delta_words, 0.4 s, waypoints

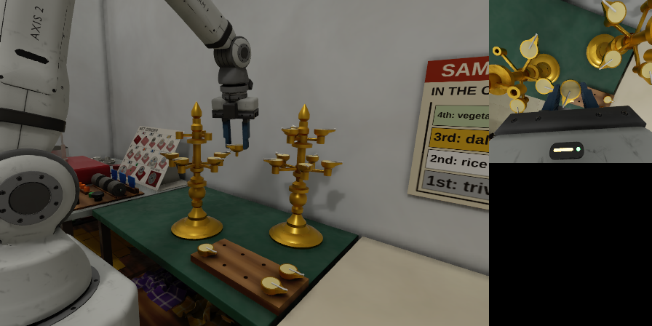R -17 88 699, 6 98 19, 95 0 -31, 38. Camera 369, 1 20 98, 100 -3 0

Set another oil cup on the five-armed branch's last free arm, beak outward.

R left 11 up 20 away 60 tipaway 1 cw 26 close 12
